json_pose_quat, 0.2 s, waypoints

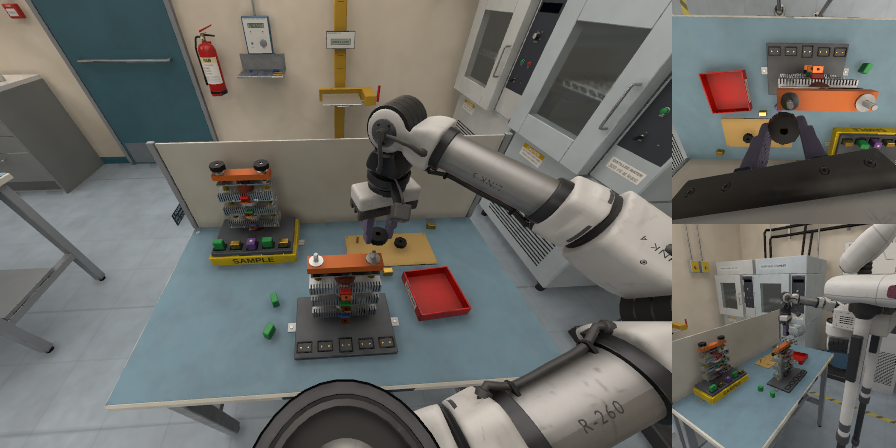R 607 -45 284, 1 0 -100, -39 92 -1, 36. Base. Camera 252 8 644, 72 7 -69, 9 -100 0
{"arm": {"position": [0.607, -0.045, 0.284], "rotation": [0.006, -0.197, 0.980, -0.002], "gripper": 0.036}, "base": [0.000, 0.000, 0.000]}

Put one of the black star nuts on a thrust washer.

{"arm": {"position": [0.605, -0.042, 0.286], "rotation": [0.008, -0.208, 0.978, -0.003], "gripper": 0.027}}
